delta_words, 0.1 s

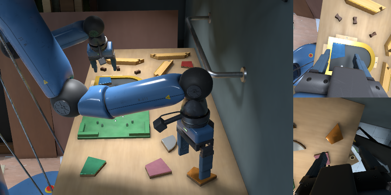R 113 579 649, 3 100 -2, 41 -4 -91, 93. L -177 585 1226, 6 91 41, 100 -7 1, 67. Base. Camera 668, -1 51 86, 100 1 0

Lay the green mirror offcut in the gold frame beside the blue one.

R left 46 down 1 away 17 tipnear 2 ccw 10 tipright 2 close 18 L right 16 up 35 away 29 tipnear 2 cw 1 tipright 6 open 25 B500500500
